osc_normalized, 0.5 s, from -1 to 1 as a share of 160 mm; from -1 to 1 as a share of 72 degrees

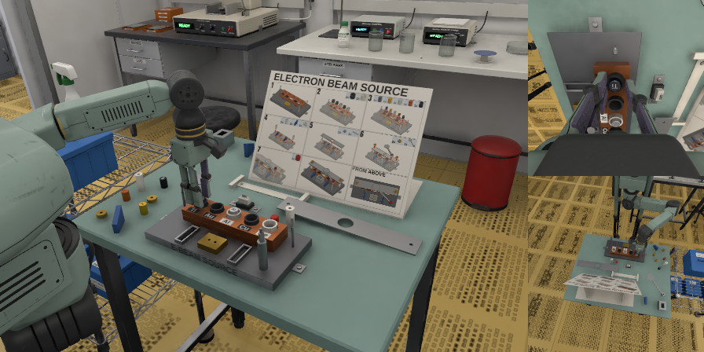R 669 124 78, 0 0 -100, 100 -1 0, 29. Base. Camera 40 -482 595, 72 49 -49, 54 -84 -5

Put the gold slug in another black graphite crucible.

[-0.024, 0.085, 0.200, 0.000, 0.000, 0.000, 0.43, 0.000, 0.000, 0.000]
